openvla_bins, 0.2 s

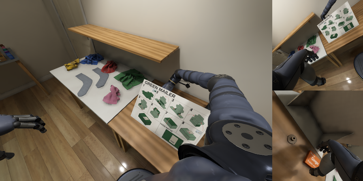R 207 54 800, -32 54 78, -54 58 -62, 72, tips 15 3 124, 21 90 126, 4 90 125, -13 90 121, -27 93 108. L -341 158 306, 3 68 74, -53 64 -56, 72, tips 15 -3 124, 21 -90 126, 4 -91 125, -13 -91 122, -28 -93 108. Base. Head -28 45. Camera 665, 0 -71 -71

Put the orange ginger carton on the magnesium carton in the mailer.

111 136 146 128 127 127 190 128 128 128 128 128 128 128 128 128 128 128 128 128 128 128 128 128 128 128 128 128 194 128 128 128 128 128 128 128 128 128 128 128 128 128 128 128 128 128 128 128 128
